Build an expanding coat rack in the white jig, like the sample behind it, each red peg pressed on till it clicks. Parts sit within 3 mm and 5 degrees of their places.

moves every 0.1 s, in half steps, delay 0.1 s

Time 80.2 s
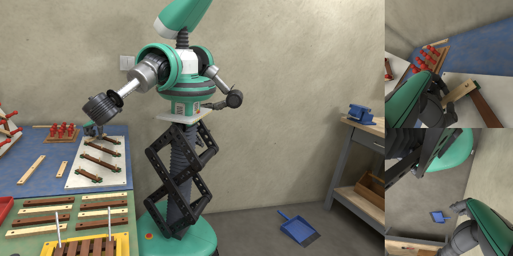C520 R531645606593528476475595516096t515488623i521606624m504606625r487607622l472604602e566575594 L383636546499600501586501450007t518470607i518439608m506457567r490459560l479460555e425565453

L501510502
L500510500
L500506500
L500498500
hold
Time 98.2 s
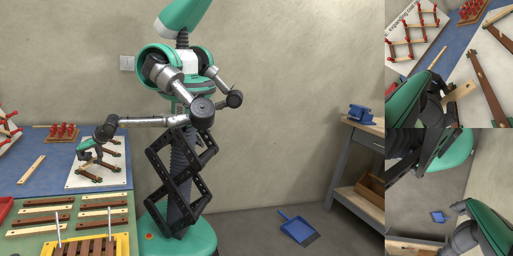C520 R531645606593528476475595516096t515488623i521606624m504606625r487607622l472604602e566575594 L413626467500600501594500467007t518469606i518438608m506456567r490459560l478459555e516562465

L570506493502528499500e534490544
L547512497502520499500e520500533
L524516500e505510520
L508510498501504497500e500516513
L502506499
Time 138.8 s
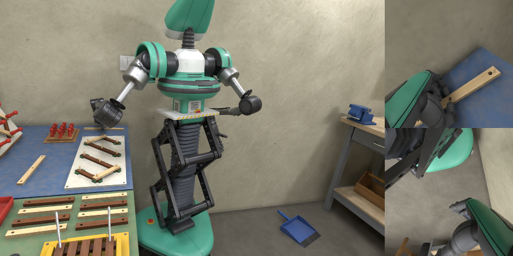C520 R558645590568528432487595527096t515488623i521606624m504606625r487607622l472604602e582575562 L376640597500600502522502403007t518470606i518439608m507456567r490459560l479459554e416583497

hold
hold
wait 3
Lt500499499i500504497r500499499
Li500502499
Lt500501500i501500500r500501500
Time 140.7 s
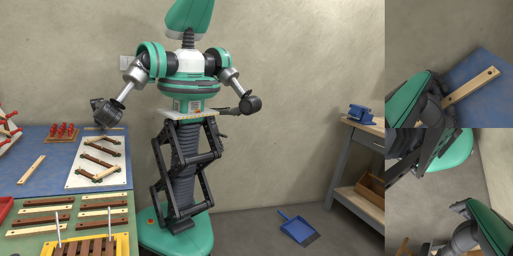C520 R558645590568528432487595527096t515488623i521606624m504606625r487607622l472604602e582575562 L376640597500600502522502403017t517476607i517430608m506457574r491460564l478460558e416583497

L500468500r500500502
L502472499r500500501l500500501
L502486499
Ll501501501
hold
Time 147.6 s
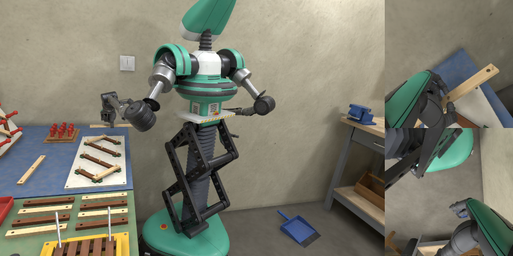C520 R577645595578529444482595524096t515488623i521606624m504606625r487607622l472604602e606575571 L403622559499600502537502407007t518469606i518438608m507457568r490459561l478460555e461573467

hold
hold
hold
hold
hold
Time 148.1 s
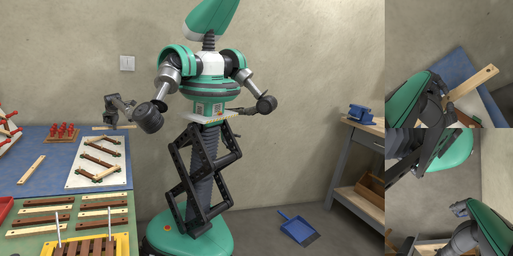C520 R578645595579528445482596524096t515488623i521606624m504606625r487607622l472604602e607575572 L404623557500600502538502408007t518469606i518438608m507457568r490459561l478460555e464573467

L499490485500492500500
L493486468500482500500
L490492452500474500500
L492504442500468500500
L492510437500464500500
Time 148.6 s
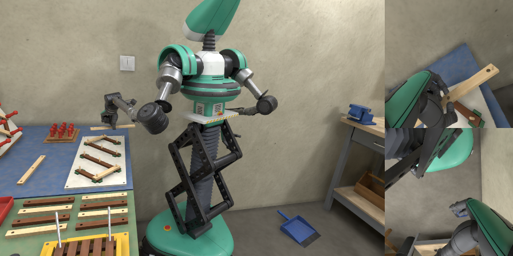C520 R578645595579528445482595524096t515488623i521606624m504606625r487607622l472604602e607575572 L403621549499600502550502414007t518469606i518438608m507457568r490459561l478460555e473573465

L490512438497464499500
L490512438497464499500
L490514436498464501500
L490514436500466500500
L491514440500466500500
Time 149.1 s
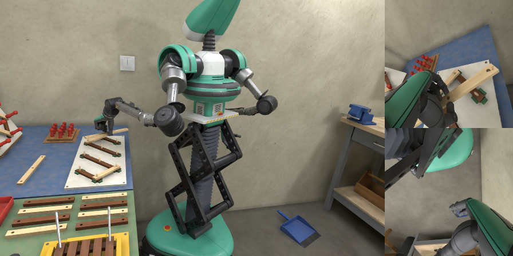C520 R578645595579528445482595524096t515488623i521606624m504606625r487607622l472604602e607575572 L401624533499600501575501434007t518469606i518438608m507457568r490459561l478460555e487575466

L494518450498472501500
L494522463498480501500
L495518480498490501500
L499510494500496500500
L500504500
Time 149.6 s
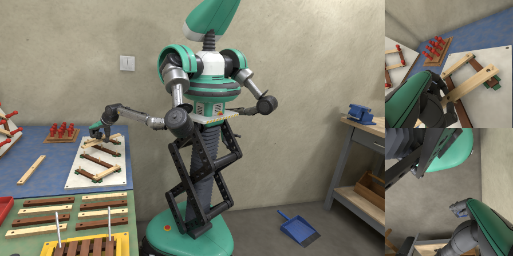C520 R578645595579528445482595524096t515488623i521606624m504606625r487607622l472604602e607575572 L399629523499600500586501449007t518469606i518438608m507457568r490459561l478460555e493576468

hold
hold
hold
L498500501
L497502499498500501500
L496506497
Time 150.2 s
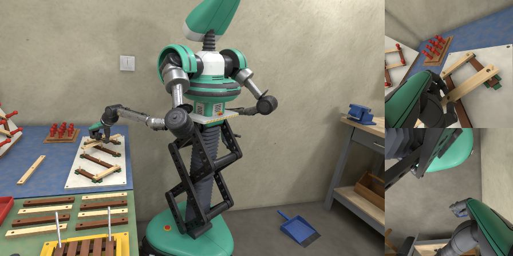C520 R578645595579528445482595524096t515488623i521606624m504606625r487607622l472604602e607575572 L399629523499600500586501449007t518469606i518438608m507457568r490459561l478460555e493577469

L497508499
L500510500
L500510500
L500512500
L500512500
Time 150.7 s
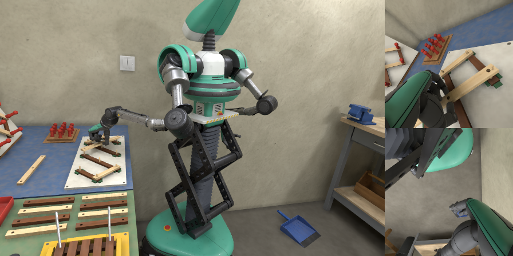C520 R578645595579528445482595524096t515488623i521606624m504606625r487607622l472604602e607575572 L398632523498600500586501449007t518469606i518438608m507457568r490459561l478460555e492577469

L500510500
L500510500500498500500
L500510500
L500510500
L500510500
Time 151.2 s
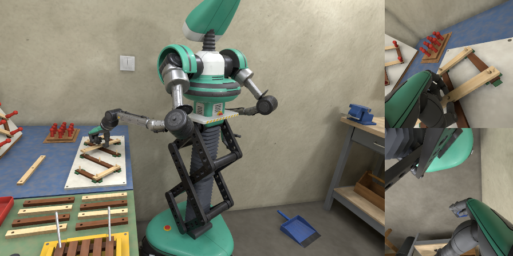C520 R578645595579528445482595524096t515488623i521606624m504606625r487607622l472604602e607575572 L398635523498600500587501450007t517469606i518438608m507457568r490459561l478460555e493578470

L500512500
L500512500
L500510500
L500506500
hold
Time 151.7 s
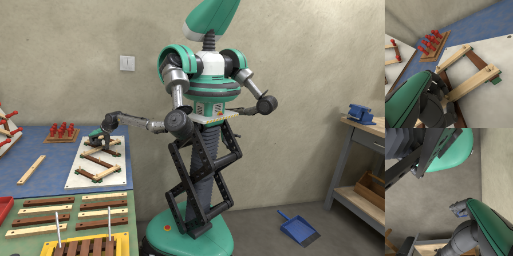C520 R578645595579528445482595524096t515488623i521606624m504606625r487607622l472604602e607575572 L398637523498600500587501450007t518469606i518438608m507457568r490459561l478460555e493579470

L500500500
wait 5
Lt499500499i500502499
Lt500499500i500501500
Lt500501500i500499500
Lt500502500i500498500
Lt500503500i500497500
L500500500
L498488496t500505500i499494500m500500501r500500501l500500501
L494468492500498500500t500505500i499493500m500500503r500500502l500500502
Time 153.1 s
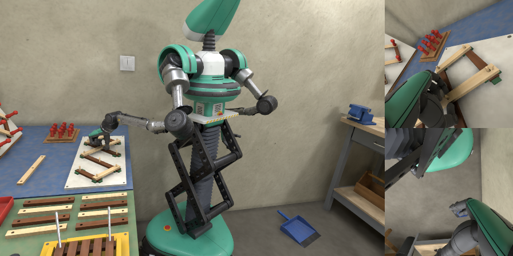C520 R578645595579528445482595524096t515488623i521606624m504606625r487607622l472604602e607575572 L398637523499600500587501450011t517473606i518435608m507457568r490459561l478460555e493578470

L475458476500490500500t500503500i499495500m500500505r500501503l501501503
L452468450500480500500i500499500r500501503l501501503
L433482430500474500500m500500503r500500502
L425494421500472500500r500500502l500500502
L424498419502470499500r500500502
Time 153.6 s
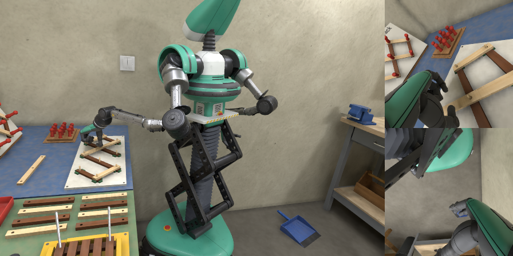C520 R578645595579528445482595524096t515488623i521606624m504606625r487607622l472604602e607575572 L388630512499600500593501463018t517476606i517430608m507457573r490460564l479461558e487579470

L423498417500468500500
L424498419500468500500
L424498419498470501500m500500501
L424500419498470501500
L423498417498470501500
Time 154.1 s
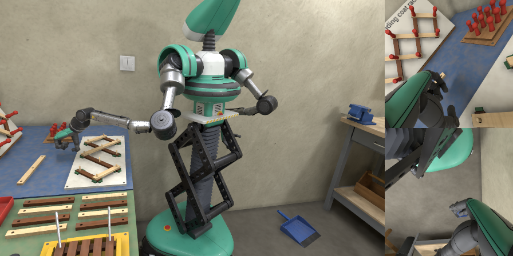C520 R578645595579528445482595524096t515488623i521606624m504606625r487607622l472604602e607575572 L368630491499600500599501489017t517476606i517431608m507457574r490460566l479461559e473581471

L424500419500470500500
L425500423498470501500
L439504436499474503500
L455510453499482503500
L475512472498490501500
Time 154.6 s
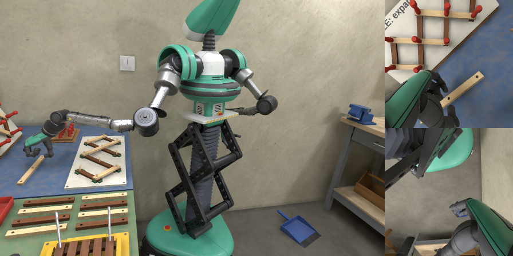C520 R578645595579528445482595524096t515488623i521606624m504606625r487607622l472604602e607575572 L349630473499600501599501514017t517476606i517431608m507457574r490460566l479461559e458580474

hold
hold
L500500500
hold
hold
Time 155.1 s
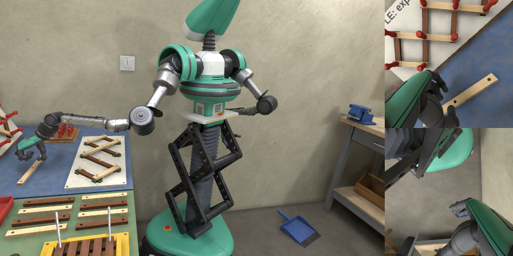C520 R578645595579528445482595524096t515488623i521606624m504606625r487607622l472604602e607575572 L347631470499600500599501517017t517476606i517431608m507457574r490460566l479461559e456579474

L497516499498498501500
L496532495
L498540496
L499536498
L499530498
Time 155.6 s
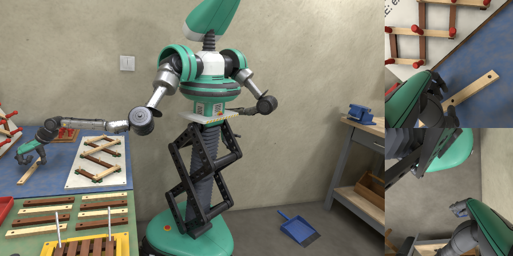C520 R578645595579528445482595524096t515488623i521606624m504606625r487607622l472604602e607575572 L347638469499600499598501517017t517476606i517431608m507457574r490460566l479461559e455581476

L500520500
L500510500
hold
hold
Lt500497500i500503500
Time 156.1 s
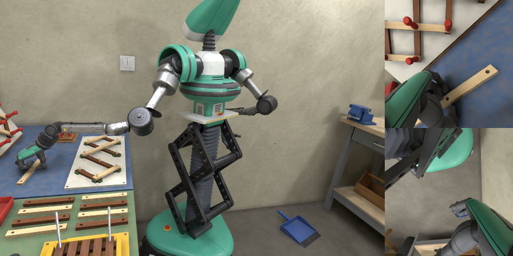C520 R578645595579528445482595524096t515488623i521606624m504606625r487607622l472604602e607575572 L346641469498600499598502517017t517476606i517431608m507457574r490460566l479461559e455581477

Lt500495500i500505500
hold
Li501505500
Lt500498500i501505500
Lt500498500i501505500
Lt500497500i500505500
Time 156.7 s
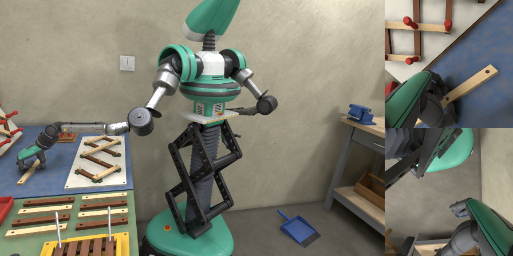C520 R578645595579528445482595524096t515488623i521606624m504606625r487607622l472604602e607575572 L346641469498600499598502517009t517471606i518438608m507457574r490460566l479461559e455581477

Lt500500499i500501499m500500499
Lt500499499i500502499m500500497r500500497l500500498
L500496500t501498498i501504498
L500490500t501496499m500500497r500500497l501500497
L500484500t500497499m500500497r500500497
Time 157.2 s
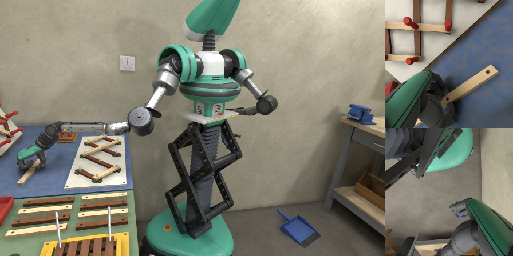C520 R578645595579528445482595524096t515488623i521606624m504606625r487607622l472604602e607575572 L347641469499600499598502517007t518470606i518439608m507457572r490460563l479461557e455581477

L500478500m500500497l501499498e504492489
L500474500m500500497r500499498l500499498e504490489
L500476500e503492492
L498484501
L500494500
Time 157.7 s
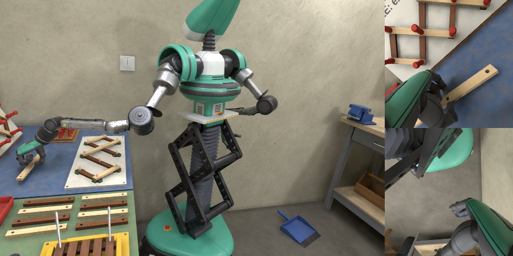C520 R578645595579528445482595524096t515488623i521606624m504606625r487607622l472604602e607575572 L347636469498600499598502517007t518469607i518439608m507457568r490459561l479460555e455580475

hold
hold
L518486500501504502500
L538476500500512500500
L569476500500520500500
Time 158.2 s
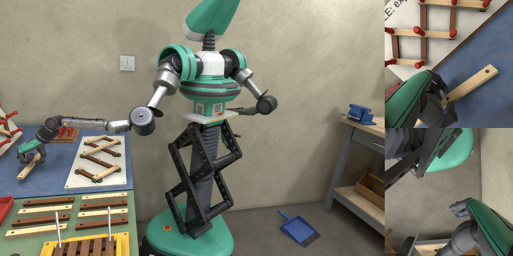C520 R578645595579528445482595524096t515488623i521606624m504606625r487607622l472604602e607575572 L350633469498600499599502514007t518469607i518439608m507457568r490459561l479460555e460579473

L595482504500528500500
L609488510500532500500
L611488520500536500500
L611490529501536497500
L609490534501536497500
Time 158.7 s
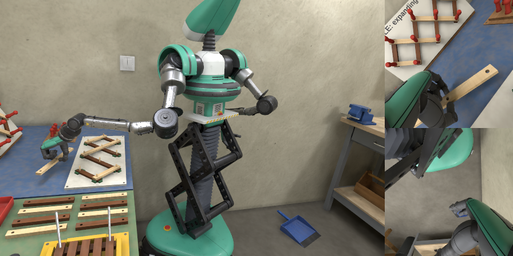C520 R578645595579528445482595524096t515488623i521606624m504606625r487607622l472604602e607575572 L376629473498600499599502486007t518469607i518439608m507457568r490459561l479460555e485577468

L605490543501536497500e592484507
L601490549502536499500e587494520
L596492556502536499500e579492522
L586494559501532497500
L565502549501524497500
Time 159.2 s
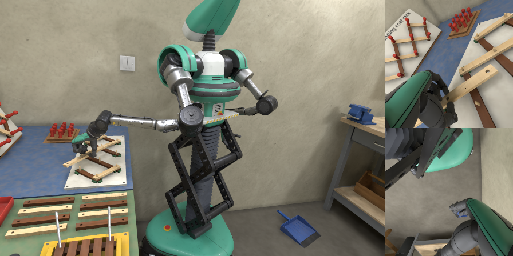C520 R578645595579528445482595524096t515488623i521606624m504606625r487607622l472604602e607575572 L402627485498600499590502457007t518469607i518439608m507457568r490459561l479460555e507573471

L543512535501518497500
L522514518
L508510507
L500506500
hold
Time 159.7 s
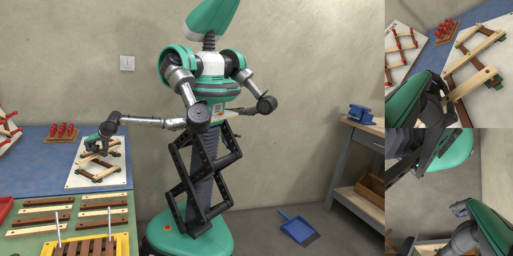C520 R578645595579528445482595524096t515488623i521606624m504606625r487607622l472604602e607575572 L408629490499600500587501450007t518469607i518439608m507457568r490459561l479460555e511572472

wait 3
L501502502
L501506502501502502500
L501510502
L501510502500500500500
L500510500
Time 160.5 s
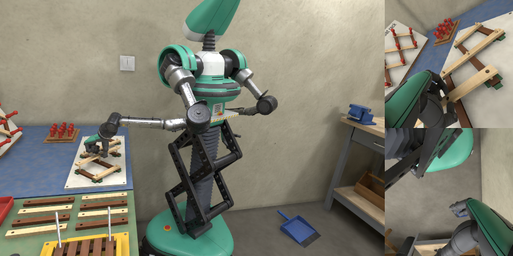C520 R578645595579528445482595524096t515488623i521606624m504606625r487607622l472604602e607575572 L408631490498600500586502449007t518469607i518439608m507457568r490459561l479460555e511573473

L500510500
L500510500
L500510500
L500510500
L500510500
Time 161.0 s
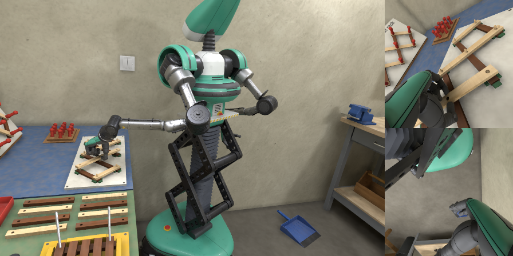C520 R578645595579528445482595524096t515488623i521606624m504606625r487607622l472604602e607575572 L408634490498600500586502449007t518469607i518439608m507457568r490459561l479460555e510573473

L500510500
L500510500
L500510500
L501510502
L500510500
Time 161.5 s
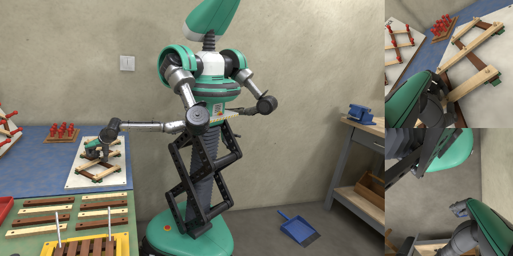C520 R578645595579528445482595524096t515488623i521606624m504606625r487607622l472604602e607575572 L408636490498600500586502449007t518469607i518439608m507457568r490459561l479460555e510574474

L500508500
L500498500
hold
hold
hold
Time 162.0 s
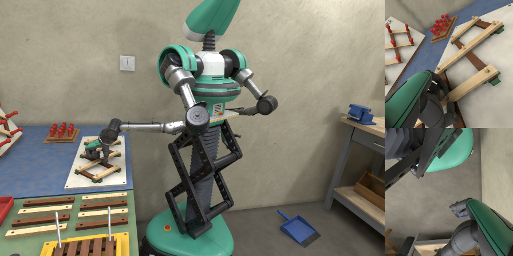C520 R578645595579528445482595524096t515488623i521606624m504606625r487607622l472604602e607575572 L408637490498600500586502449007t518469607i518438608m507457568r490459561l479460555e510574474

L500500500t499499499m500499499r499499499
hold
hold
Lt500499500i500502500m500501501r501500500
Lt501500500i500499500m500501501r501501501
Lt500501500i500498500
